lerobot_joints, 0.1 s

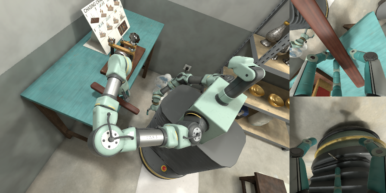R joints 47 17 -115 62 -100 51 5, 300 -95 266, -34 21 -92, -87 -44 22, 120, tips 0 -68 147, 59 34 147, -59 34 147. L joints 125 58 -104 114 -108 120 116, 408 303 883, 0 0 -100, -22 98 0, 27, tips 0 33 147, 11 -11 142, -11 -11 143. Torso joints 130. Base. Camera 117 571 1522, 27 -50 -83, -71 -68 18
{"right_j1.pos": 46.6, "right_j2.pos": 17.1, "right_j3.pos": -114.8, "right_j4.pos": 61.7, "right_j5.pos": -99.8, "right_j6.pos": 50.6, "right_j7.pos": 4.7, "right_grip.pos": 84, "right_thumb_x.pos": 0.0, "right_thumb_y.pos": -67.9, "right_thumb_z.pos": 146.9, "right_index_x.pos": 58.7, "right_index_y.pos": 33.8, "right_index_z.pos": 147.0, "right_middle_x.pos": -58.8, "right_middle_y.pos": 34.0, "right_middle_z.pos": 146.9, "left_j1.pos": 124.9, "left_j2.pos": 57.9, "left_j3.pos": -104.0, "left_j4.pos": 113.5, "left_j5.pos": -108.0, "left_j6.pos": 120.2, "left_j7.pos": 116.4, "left_grip.pos": 19, "left_thumb_x.pos": 0.0, "left_thumb_y.pos": 33.1, "left_thumb_z.pos": 146.6, "left_index_x.pos": 11.2, "left_index_y.pos": -10.6, "left_index_z.pos": 141.9, "left_middle_x.pos": -11.1, "left_middle_y.pos": -10.8, "left_middle_z.pos": 142.6, "t1.pos": 130.3, "forward.pos": 0.0, "left.pos": 0.0, "turn_left.pos": 0.0}

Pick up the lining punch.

{"right_j1.pos": 50.2, "right_j2.pos": 14.4, "right_j3.pos": -122.5, "right_j4.pos": 69.9, "right_j5.pos": -111.6, "right_j6.pos": 47.3, "right_j7.pos": 26.9, "right_grip.pos": 73, "right_thumb_x.pos": 0.0, "right_thumb_y.pos": -62.9, "right_thumb_z.pos": 146.9, "right_index_x.pos": 49.5, "right_index_y.pos": 28.7, "right_index_z.pos": 147.0, "right_middle_x.pos": -49.0, "right_middle_y.pos": 28.3, "right_middle_z.pos": 146.9, "left_j1.pos": 125.1, "left_j2.pos": 57.8, "left_j3.pos": -104.0, "left_j4.pos": 113.5, "left_j5.pos": -108.1, "left_j6.pos": 120.3, "left_j7.pos": 116.3, "left_grip.pos": 8, "left_thumb_x.pos": 0.0, "left_thumb_y.pos": 2.2, "left_thumb_z.pos": 131.8, "left_index_x.pos": 15.0, "left_index_y.pos": 7.5, "left_index_z.pos": 138.2, "left_middle_x.pos": -12.9, "left_middle_y.pos": 8.8, "left_middle_z.pos": 137.6, "t1.pos": 130.1, "forward.pos": 0.1, "left.pos": 0.0, "turn_left.pos": 0.0}
